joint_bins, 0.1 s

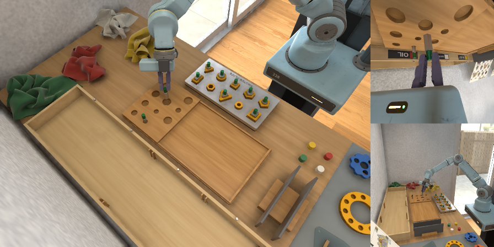R joints 61 47 45 91 -13 48 -84, 600 -245 97, 40 36 -85, -67 75 0, 10. Torso joints 455. Base. Camera 918 157 737, -35 -36 -87, -68 73 -3

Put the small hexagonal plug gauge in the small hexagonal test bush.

136 125 136 138 124 136 112 0 128 128 128 128
